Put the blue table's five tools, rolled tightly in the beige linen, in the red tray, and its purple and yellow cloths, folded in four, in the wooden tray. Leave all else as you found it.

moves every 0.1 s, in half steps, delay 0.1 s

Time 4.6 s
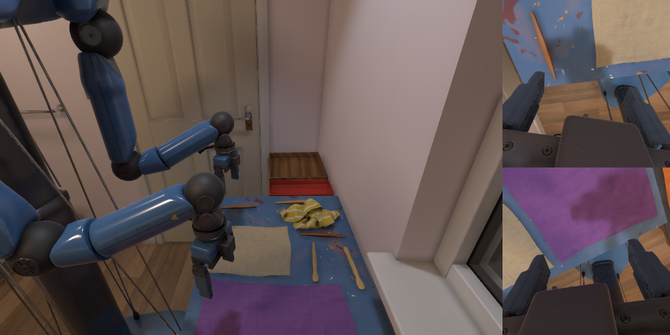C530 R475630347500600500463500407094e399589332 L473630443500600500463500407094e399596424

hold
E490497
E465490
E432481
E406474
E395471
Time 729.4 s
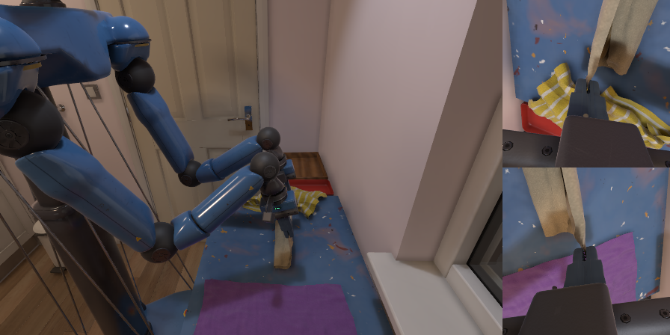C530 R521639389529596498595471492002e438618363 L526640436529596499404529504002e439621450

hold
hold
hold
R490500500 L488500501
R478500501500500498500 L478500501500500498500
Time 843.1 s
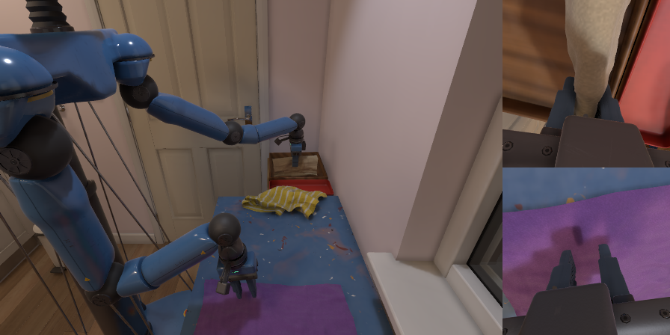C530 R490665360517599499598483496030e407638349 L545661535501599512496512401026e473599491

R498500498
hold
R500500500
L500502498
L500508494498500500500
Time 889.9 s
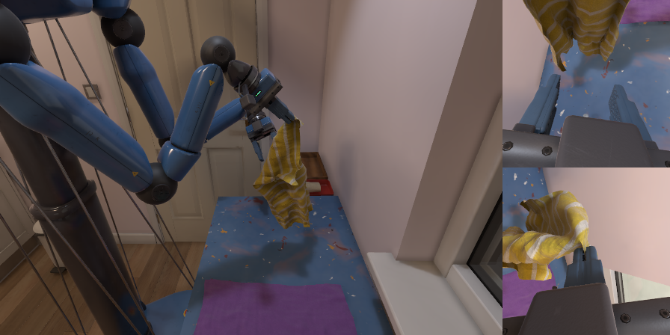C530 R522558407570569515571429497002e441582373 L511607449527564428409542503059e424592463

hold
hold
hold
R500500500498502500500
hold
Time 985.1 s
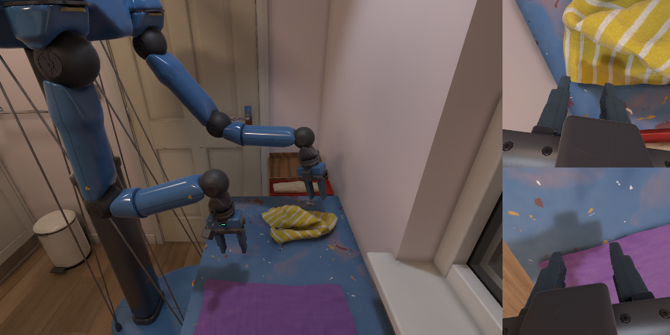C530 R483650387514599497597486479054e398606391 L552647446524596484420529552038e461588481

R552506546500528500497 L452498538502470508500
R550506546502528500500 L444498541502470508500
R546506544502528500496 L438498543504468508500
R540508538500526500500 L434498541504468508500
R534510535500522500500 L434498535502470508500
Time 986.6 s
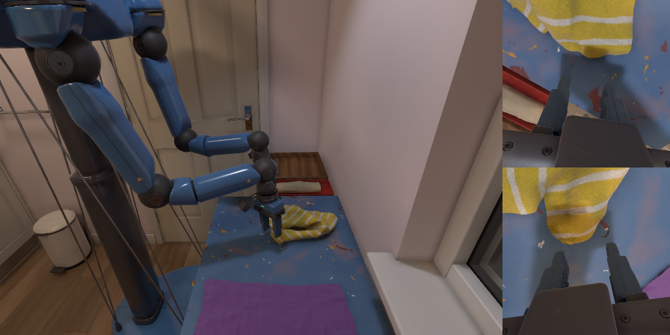C530 R509660414508599491567488427047e428603397 L506656462513599504407514465038e424605491

L470526493500482504500
L492508498
hold
L500500500500500500500
hold
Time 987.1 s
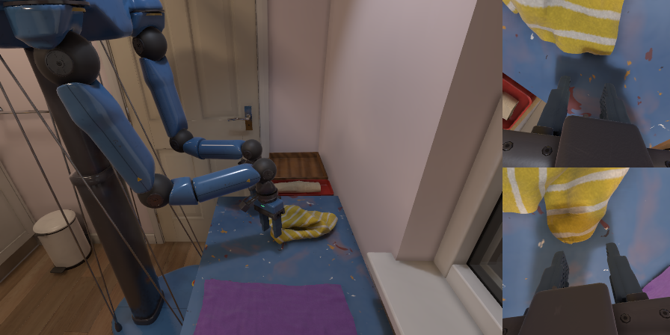C530 R509660414508599491567488427047e428603397 L501661461511599506412512454038e422605492

R498500496 L500500496
R493496484500492500500 L505510480
R489492470500484500500 L510522465500502500500
R484492465500482500500 L512526461498502502500
R484494465500482498500 L510524463
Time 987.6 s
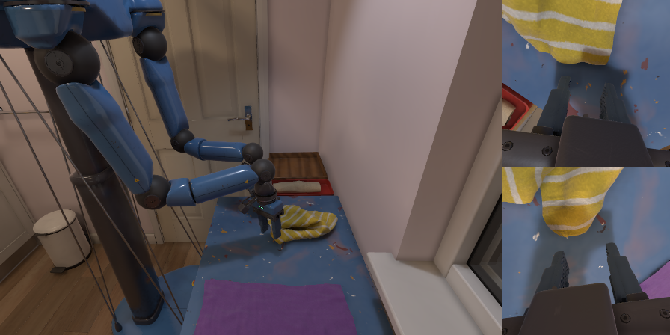C530 R507659408509599492574488434047e424604395 L503665454510599505412511455038e426604489

R484492465498482498500 L507520472
R484492465498484500500 L503518482500502500500
R484492467500484500500 L504514490
R484490467500482500500 L502514496
R484492465498482500500 L502514498498500500500
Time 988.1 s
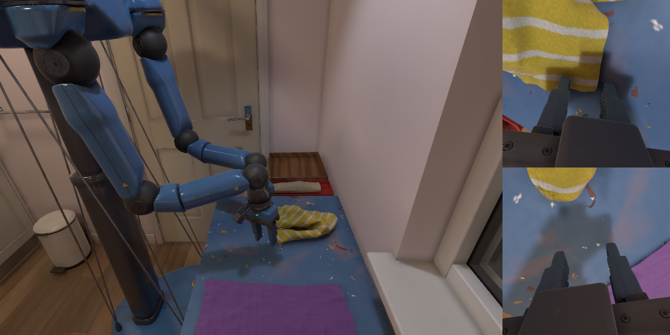C530 R503657400511599493583487446047e417606392 L504669450510599505411511456038e429603486

R486494467498484498500 L502514500
R493494480500490498500 L502512500
R498498494 L500508498
L500506500
hold
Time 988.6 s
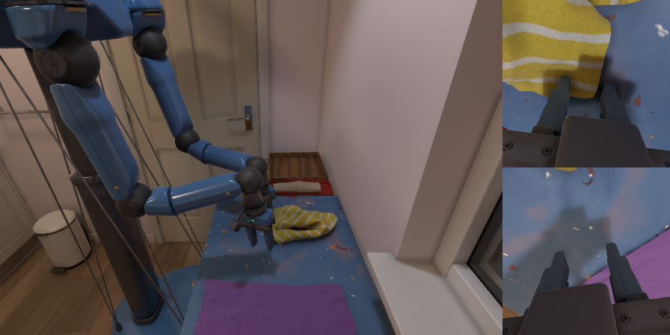C530 R501656394513599494588486454047e414606391 L504673449509599505411510455038e430603486

L500504502
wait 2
L500504502502500500494
L502504502
L502504502502500498500
L504504502
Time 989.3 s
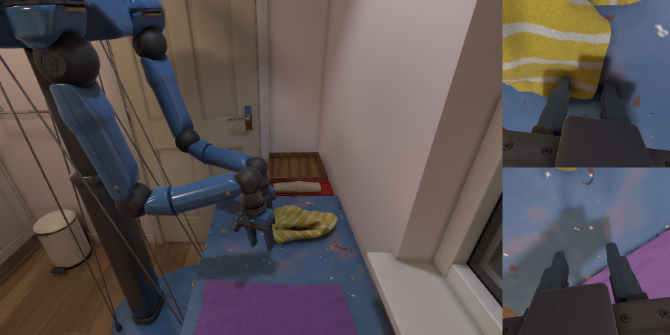C530 R501656394513599494588486454047e414606392 L504673449509599505411510456034e430603486

L506504504502500496494
L508504504
L508504504502500496494
L510504506
L508504506502500498494
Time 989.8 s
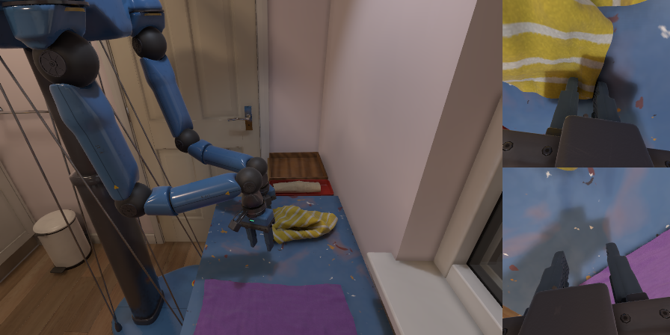C530 R501656394513599494588486454047e414606392 L505673450511599506411513456021e430603486

L508504506502500496500
L506504504502500496495
L508504506
L506504504502500498497
L508504504
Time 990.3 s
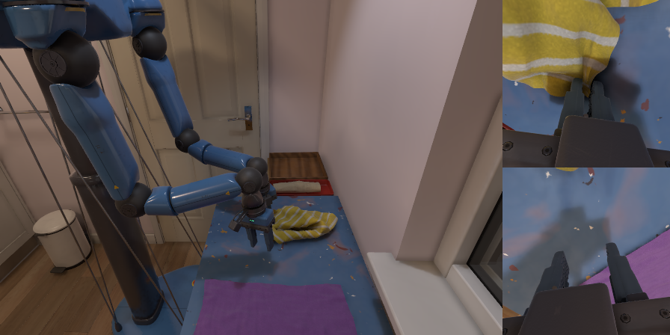C530 R501656394513599494588486454047e414606392 L507673451513599507411515456007e430603486

L506504504502500496497
L506504504
L502504502
L502504502
L502504502502500500497
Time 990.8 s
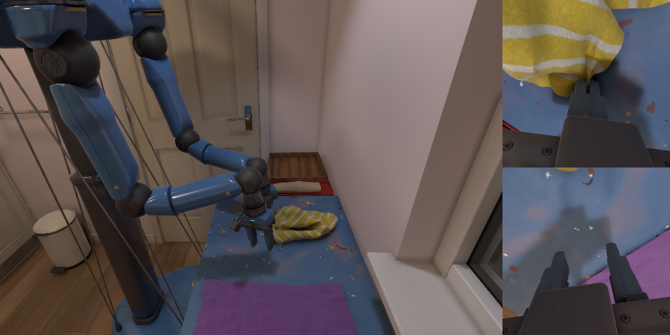C530 R501656394513599494588486454047e414606392 L508673451515599507412517456002e430603486

L502504502
L502504502500500500500
L502504502500500500504
hold
hold
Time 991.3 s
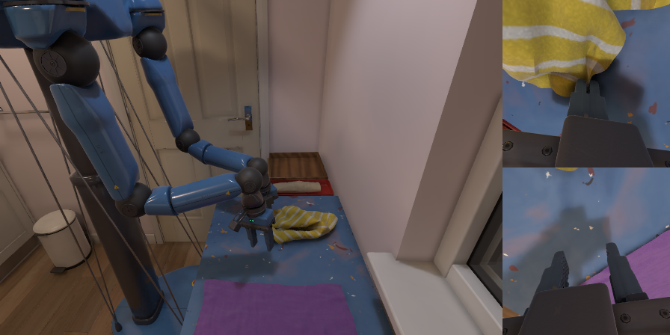C530 R501656394513599494588486454047e414606392 L508673451516598508412517456002e431603486

hold
hold
hold
L496492502
L494480504
L494472506
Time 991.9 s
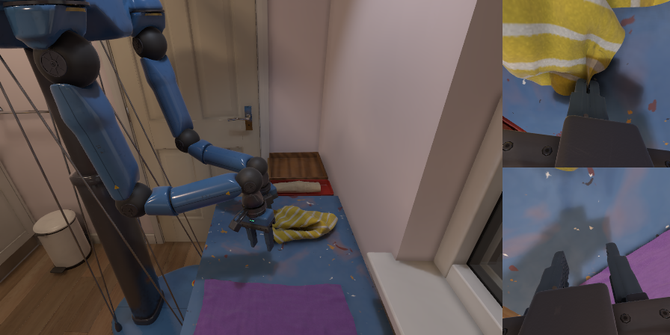C530 R501656394513599494588486454047e414606392 L508671452516598508412517456002e430603486

L490472508
L488474511
L491476512
L489476517500500498500
L487478521502502498500
